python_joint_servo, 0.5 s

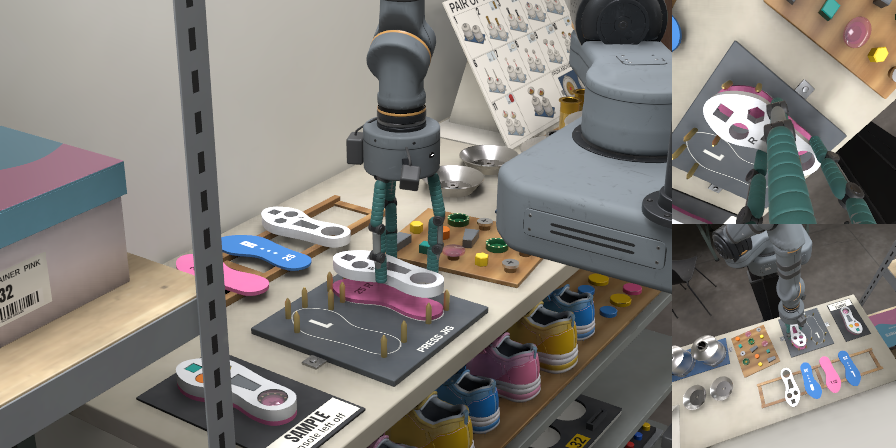R joints 53 -84 44 136 13 1 24, 377 9 64, -1 0 -100, -12 -99 0, 69. Torso joints 881. Camera -386 1154 740, 55 -73 -41, -80 -60 -2
arm.servo_j([0.925, -1.464, 0.762, 2.366, 0.225, 0.023, 0.420])
arm.gripper.move(0.069)
torso.move(0.881)

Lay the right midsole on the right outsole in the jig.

arm.servo_j([1.036, -1.584, 0.869, 2.263, 0.248, 0.019, 0.399])
arm.gripper.move(0.063)
